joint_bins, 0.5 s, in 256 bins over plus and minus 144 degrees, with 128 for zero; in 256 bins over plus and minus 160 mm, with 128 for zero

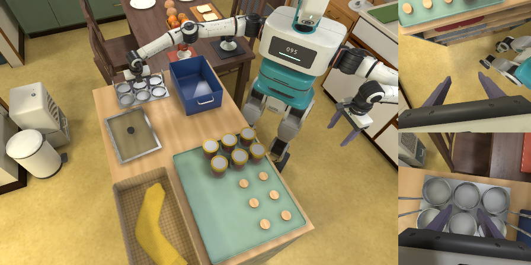R joints 87 53 -105 31 -89 83 104, 478 -663 22, -13 -18 -97, -81 59 0, 77. L joints 108 79 -88 128 -75 103 11, 322 330 179, 0 0 -100, -64 -77 0, 84. Torso joints 385. Base. Camera 1158 180 1068, -48 -32 -82, -55 83 0

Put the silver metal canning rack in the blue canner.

128 128 128 128 128 128 128 70 128 128 128 128 128 128 128 167 128 128 128 128
